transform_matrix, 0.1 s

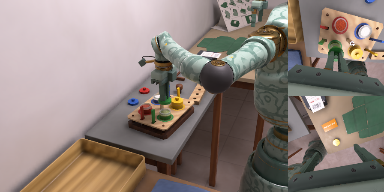R 382 -400 224, 0 0 -100, 14 -99 0, 110. L 337 460 139, 0 0 -100, 14 -99 0, 14. Base. Camera -338 1256 705, 62 -63 -47, -73 -68 -5
right matrix: 0.990 0.143 0.000 0.382 0.143 -0.990 -0.005 -0.400 0.000 0.005 -1.000 0.224; gripper: 0.110
left matrix: 0.990 0.142 0.001 0.337 0.142 -0.990 0.001 0.460 0.001 -0.001 -1.000 0.139; gripper: 0.014
base: 0.000 0.000 0.000

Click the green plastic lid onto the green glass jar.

right matrix: 0.990 0.144 0.000 0.382 0.144 -0.990 -0.005 -0.400 -0.001 0.005 -1.000 0.224
left matrix: 0.990 0.142 0.002 0.334 0.142 -0.990 0.004 0.463 0.003 -0.003 -1.000 0.119; gripper: 0.007
